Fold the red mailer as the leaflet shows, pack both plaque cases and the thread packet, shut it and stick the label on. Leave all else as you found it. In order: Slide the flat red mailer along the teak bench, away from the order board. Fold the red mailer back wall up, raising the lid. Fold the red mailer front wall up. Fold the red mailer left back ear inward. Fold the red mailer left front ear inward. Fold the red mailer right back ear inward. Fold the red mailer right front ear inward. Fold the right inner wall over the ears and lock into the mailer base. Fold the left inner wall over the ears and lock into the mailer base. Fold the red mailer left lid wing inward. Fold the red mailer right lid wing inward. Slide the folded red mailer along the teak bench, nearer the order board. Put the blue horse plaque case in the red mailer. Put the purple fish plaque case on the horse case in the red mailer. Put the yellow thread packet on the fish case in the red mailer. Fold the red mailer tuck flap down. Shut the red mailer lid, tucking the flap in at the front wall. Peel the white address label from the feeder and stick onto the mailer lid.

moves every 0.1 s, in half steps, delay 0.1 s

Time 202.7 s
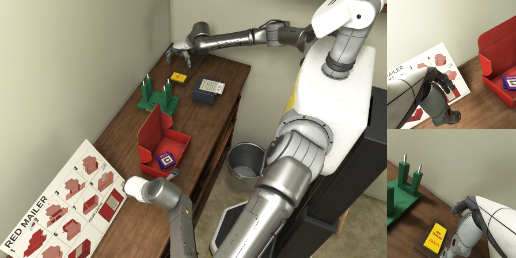C552 R485769569501600499407501536092t510497634i525605635m507605635r489544571e595704544 L459754381500598519590509458051t513483634i525415636m507416635r489457572e508682278

hold
hold
R499500498
R499500498
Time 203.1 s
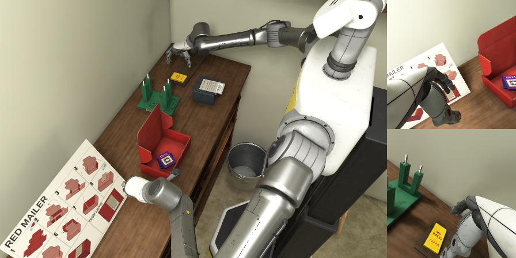C552 R486769569500600500407500536092t510497634i525605635m507605635r489544571e595704543 L459754381500598519590509458051t513483634i525415636m507416635r489457572e508682278

hold
hold
hold
hold
R501530497
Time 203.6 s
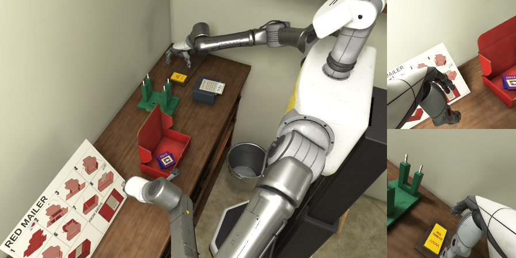C552 R485769569500600500407500536092t510497634i525605635m507605635r489544571e595704543 L459754381500598519590509458051t513483634i525415636m507416635r489457572e508682278

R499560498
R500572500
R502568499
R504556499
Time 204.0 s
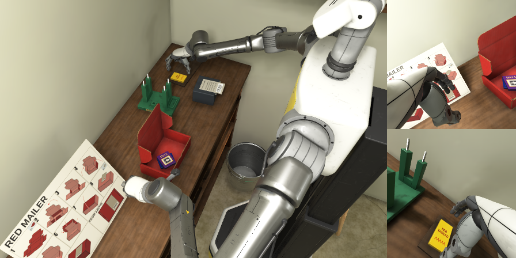C552 R485782569501600500407501536092t510497634i525605635m507605635r489544571e592709540 L459754381500598519590509458051t513483634i525415636m507416635r489457572e508682278

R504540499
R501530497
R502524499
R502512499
